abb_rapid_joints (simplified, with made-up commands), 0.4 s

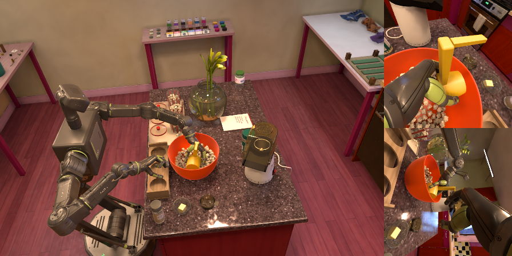R joints 130 80 -115 130 78 -35 -18, 471 -236 1168, 71 -7 -70, 34 91 25, 42, tips 15 19 124, 24 75 125, 6 76 125, -10 40 66, -21 39 59. L joints 81 7 -68 54 85 -62 47, 614 -91 1050, -33 -59 -74, -94 20 26, 67, tips 17 -6 125, 21 -88 126, 4 -89 125, -13 -90 121, -28 -85 109. Torso joints 449. Base. Camera 671 -1177 2267, -3 75 -66, 100 -2 -7
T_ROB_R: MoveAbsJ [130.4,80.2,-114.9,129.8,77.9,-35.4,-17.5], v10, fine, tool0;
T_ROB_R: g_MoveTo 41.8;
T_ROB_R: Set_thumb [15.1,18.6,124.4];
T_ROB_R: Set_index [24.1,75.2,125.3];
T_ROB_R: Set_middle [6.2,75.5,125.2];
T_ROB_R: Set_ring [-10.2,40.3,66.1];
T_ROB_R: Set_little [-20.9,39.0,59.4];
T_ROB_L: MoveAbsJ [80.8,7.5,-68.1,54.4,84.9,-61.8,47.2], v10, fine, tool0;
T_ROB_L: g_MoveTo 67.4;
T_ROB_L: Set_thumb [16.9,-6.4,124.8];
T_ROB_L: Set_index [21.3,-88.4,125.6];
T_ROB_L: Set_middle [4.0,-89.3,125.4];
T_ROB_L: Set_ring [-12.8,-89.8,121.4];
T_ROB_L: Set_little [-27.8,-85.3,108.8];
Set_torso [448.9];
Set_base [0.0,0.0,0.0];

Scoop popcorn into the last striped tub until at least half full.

T_ROB_R: MoveAbsJ [130.4,80.2,-114.9,129.9,77.9,-35.4,-17.5], v10, fine, tool0;
T_ROB_R: g_MoveTo 42.2;
T_ROB_R: Set_thumb [15.2,18.0,124.4];
T_ROB_R: Set_index [24.1,75.0,125.3];
T_ROB_R: Set_ring [-10.4,40.4,65.7];
T_ROB_R: Set_little [-21.2,39.0,59.6];
T_ROB_L: MoveAbsJ [74.3,7.4,-65.1,49.4,88.5,-60.5,38.1], v150, fine, tool0;
T_ROB_L: g_MoveTo 52.7;
T_ROB_L: Set_thumb [16.8,-37.6,120.7];
T_ROB_L: Set_index [20.9,-71.9,125.4];
T_ROB_L: Set_middle [4.3,-80.1,124.6];
T_ROB_L: Set_ring [-12.1,-86.5,121.6];
T_ROB_L: Set_little [-27.9,-85.3,108.8];
Set_base [-0.1,0.2,0.0];
